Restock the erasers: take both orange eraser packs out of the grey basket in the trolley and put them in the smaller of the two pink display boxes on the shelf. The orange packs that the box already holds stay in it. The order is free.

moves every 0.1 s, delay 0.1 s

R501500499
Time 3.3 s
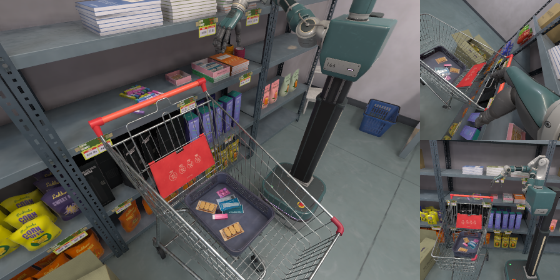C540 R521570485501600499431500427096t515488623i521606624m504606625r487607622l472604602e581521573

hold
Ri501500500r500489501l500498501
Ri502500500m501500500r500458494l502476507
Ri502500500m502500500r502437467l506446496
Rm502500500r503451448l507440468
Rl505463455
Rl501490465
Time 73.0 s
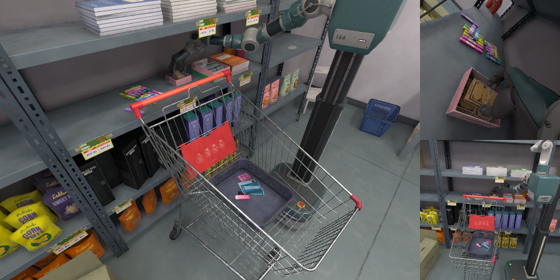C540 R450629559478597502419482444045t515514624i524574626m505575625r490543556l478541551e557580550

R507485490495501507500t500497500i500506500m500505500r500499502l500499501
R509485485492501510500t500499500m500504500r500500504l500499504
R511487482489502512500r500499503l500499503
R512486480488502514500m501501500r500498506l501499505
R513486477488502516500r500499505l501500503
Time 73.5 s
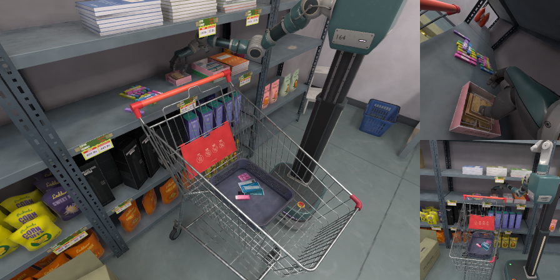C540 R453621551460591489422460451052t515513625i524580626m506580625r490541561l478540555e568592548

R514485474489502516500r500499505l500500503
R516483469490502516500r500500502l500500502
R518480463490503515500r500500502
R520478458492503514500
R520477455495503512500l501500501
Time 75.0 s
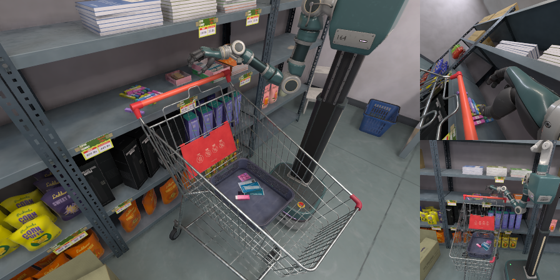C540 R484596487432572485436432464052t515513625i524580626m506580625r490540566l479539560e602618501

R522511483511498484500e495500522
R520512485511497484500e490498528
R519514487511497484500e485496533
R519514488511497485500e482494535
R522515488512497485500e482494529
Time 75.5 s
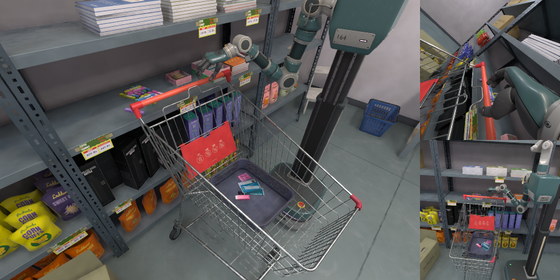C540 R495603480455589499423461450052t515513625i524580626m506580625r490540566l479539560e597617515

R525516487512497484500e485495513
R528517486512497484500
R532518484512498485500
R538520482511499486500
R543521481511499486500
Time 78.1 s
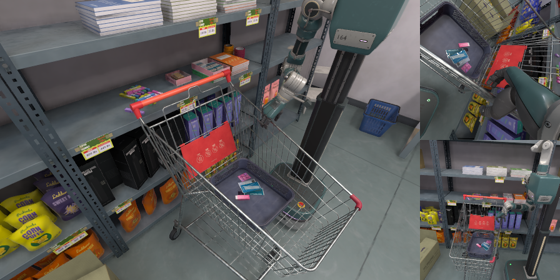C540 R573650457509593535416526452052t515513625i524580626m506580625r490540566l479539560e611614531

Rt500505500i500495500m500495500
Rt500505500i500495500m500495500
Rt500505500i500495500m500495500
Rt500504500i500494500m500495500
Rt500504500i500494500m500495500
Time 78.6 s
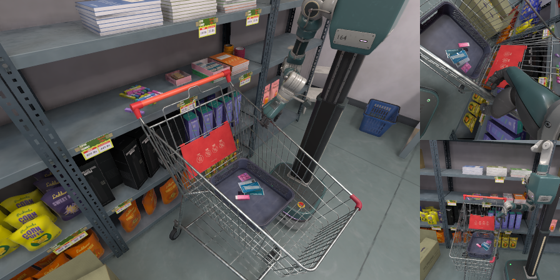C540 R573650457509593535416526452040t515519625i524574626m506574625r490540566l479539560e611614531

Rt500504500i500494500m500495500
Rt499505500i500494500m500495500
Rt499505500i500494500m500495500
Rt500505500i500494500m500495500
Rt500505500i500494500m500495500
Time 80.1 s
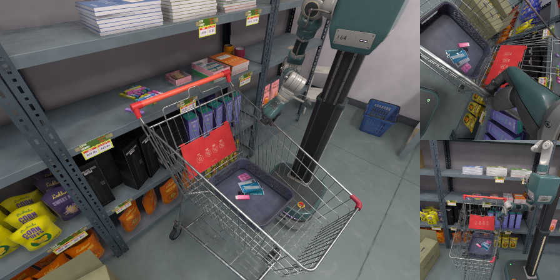C540 R573651457509593535416526452000t515538624i523548625m506555625r490540565l479539559e611614531

R497499497499500501500t503526488i497488495m499487493r500500497l501501497
R494499493498500502500t503527487m498486492r500500497l501501497
R488498489497499504500t503529486r500500497
R482498485496498506500i494490495m497489494r500500497l500500498
R476498481494497508500m497491495r500500497l500500498
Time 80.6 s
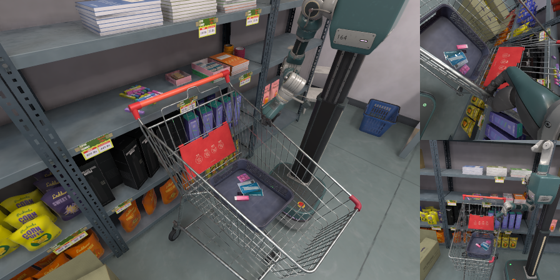C540 R569651454503595532416519450000t515537624i525546624m508550623r490540560l479540554e610614531

R472498478493496510500
R469498476493496511500t504530486r500501498l500501498
R469498476492496511500
R471498478492496510500
R474498480493496509500i493488495m498492496r499501499l500501499e484499497
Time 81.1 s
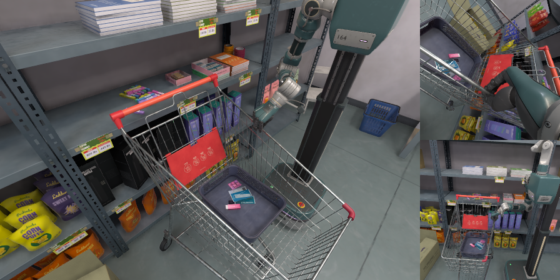C540 R554651443484597519418497443000t516540623i526548625m507550623r490541557l479541552e603614528

R478499483494497508500e485499497
R481499485495497508500i492485493r500501499
R484499488496497507500
R486499489496498506500
R488498491496498504500m499492495r499501499
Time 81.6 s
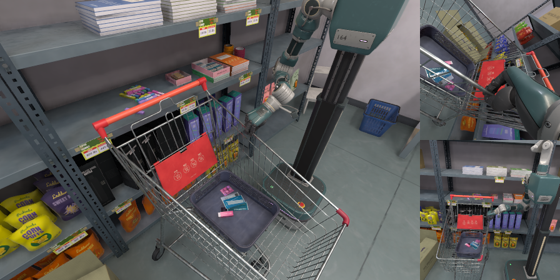C540 R543651435470595510422482440000t514540623i523549625m506548622r490542556l478542551e598614527

R491498492497498503500
R494498494498499502500t505526488
R497498496t505527487i496484492
R499498497499500501500
hold
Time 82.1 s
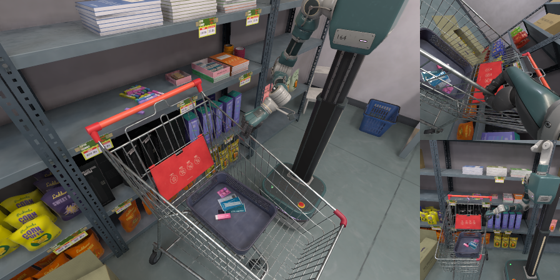C540 R540651434467594506423478440000t515540623i523547625m507547622r489543556l478542551e597614526

Ri495486493
Rm498493496
R501500499500500500500
hold
hold
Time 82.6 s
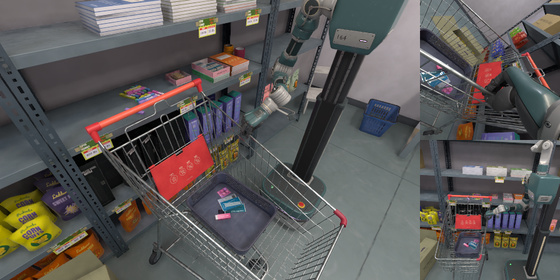C540 R540651433467594506423477440000t514540623i525546624m504547622r489543556l478542551e597614526

hold
R501500500500500500500m501492495
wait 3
Rt505526488
R501499499t502513496i497494498m501496498
R501498498t500499500i500501500m500501500
R502497497
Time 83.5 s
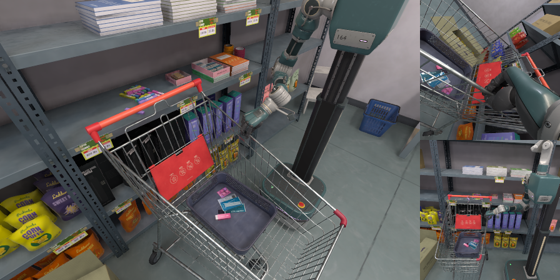C540 R540651433467594506423477440000t515539623i525548625m505547622r489543556l478542551e597614526

R502498498t500500499i501502500m499502500
R503499499500499500500t500501499i500502499m499503500
Rt501500499i500503499m499504500
R502499500t501492500i501515500m500512502r500499502l500499501
Rt501483500i502520501m501518503r500498506l501498505
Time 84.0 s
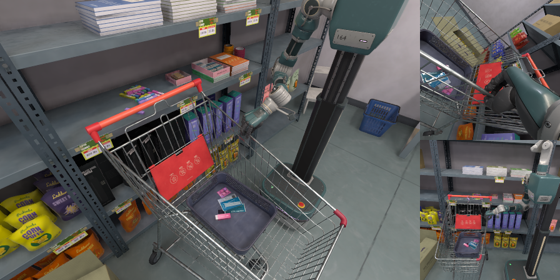C540 R540650433467594506424477439000t514535623i525550624m504552622r489543556l478542551e597614526

Rt501480501i501521501m502521503r500499505l500499504
Rt500481501i499519501m502520502l500499503
Rt500487501i498517501m501516501r500500502l500500502
Rt500494500i498511500m501510500
Rr500500502l501500502
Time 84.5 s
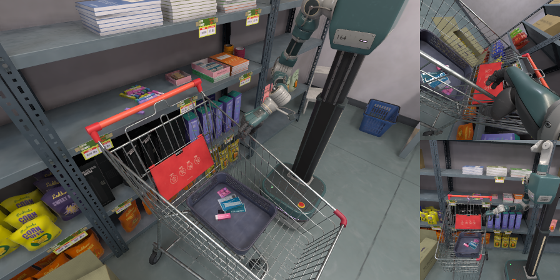C540 R540650433467594506424477439057t515510625i525582626m506581626r490541562l478540556e597614526

Rr500500502
Rr500500502l500500502
Rr500500502l500500502
hold
R501499500r500499501
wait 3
R502499500
R504494500
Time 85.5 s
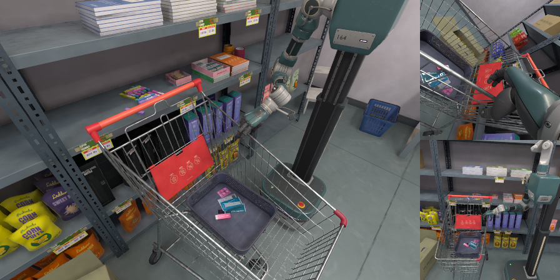C540 R540650433467594506424477439060t515509624i524584625m506584625r490540566l478540559e597614526

R506487500
R510477501498500502500
R513469503494499504500
R515465507490498507500
R514467511487498509500e512491530
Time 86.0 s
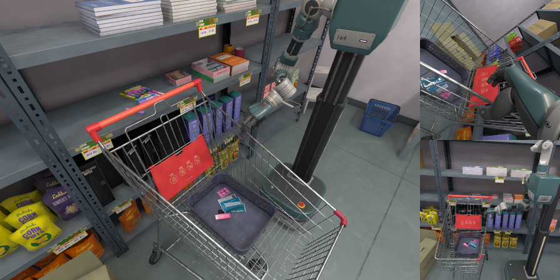C540 R544638434462592498426468441060t515509624i524584625m506584625r490540566l478540559e600613531

R513472512486498509500e513489532
R510478511487498509500e514489529
R508484509490498508500
R507488507492498506500
R505491504494499504500
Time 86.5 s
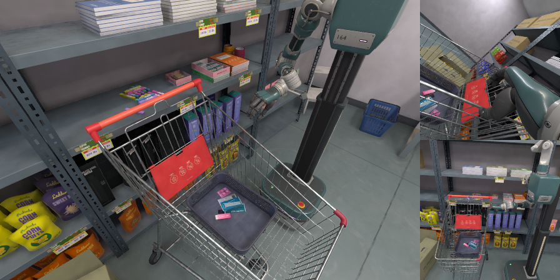C540 R549627439449583478434446447060t515509624i524584625m506584625r490540566l478540559e607608544

R503494503496499503500
R502497501
R501499500499500501500
hold
hold
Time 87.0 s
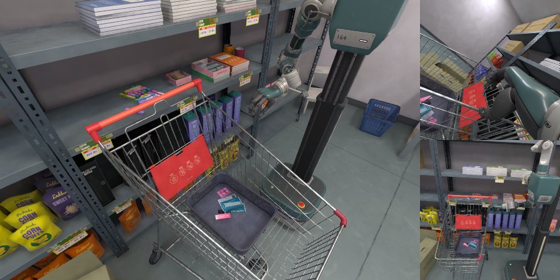C540 R549625440447581474436442449060t515509624i524584625m506584625r490540566l478540559e609607546

hold
hold
hold
R500500500
hold
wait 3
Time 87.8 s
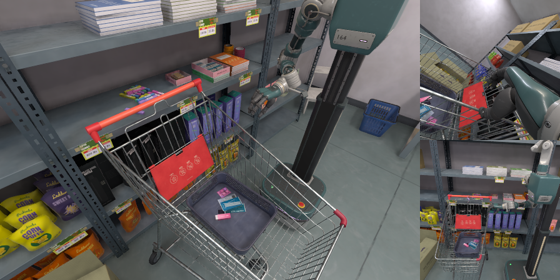C540 R549625440447581474436442449060t515509624i524584625m506584625r490540566l478540559e609607546

hold
hold
hold
hold
hold
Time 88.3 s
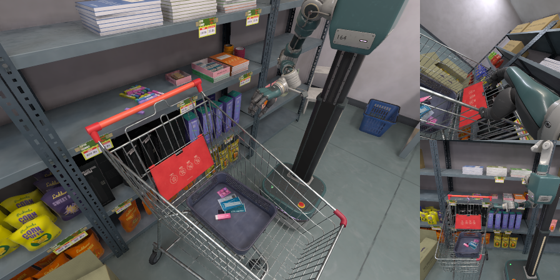C540 R549625440447581474436442449060t515509624i524584625m506584625r490540566l478540559e609607546

done
